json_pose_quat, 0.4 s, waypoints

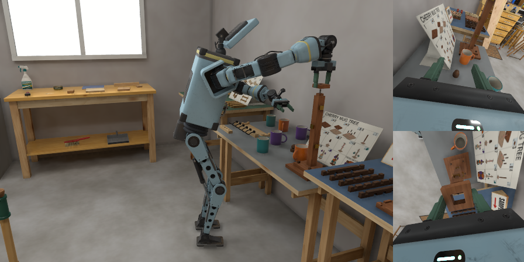R 521 -465 484, 0 0 -100, 97 26 0, 59. L 533 -4 246, 24 -92 -31, -97 -25 1, 66. Base. Camera -200 -1937 706, 5 95 -29, 100 -6 0
{"right": {"position": [0.521, -0.465, 0.484], "rotation": [0.000, 0.610, 0.792, 0.000], "gripper": 0.059}, "left": {"position": [0.533, -0.004, 0.246], "rotation": [0.362, 0.642, -0.492, 0.464], "gripper": 0.066}, "base": [0.000, 0.000, 0.000]}

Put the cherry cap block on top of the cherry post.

{"right": {"position": [0.521, -0.464, 0.456], "rotation": [0.000, 0.613, 0.790, 0.000], "gripper": 0.049}}
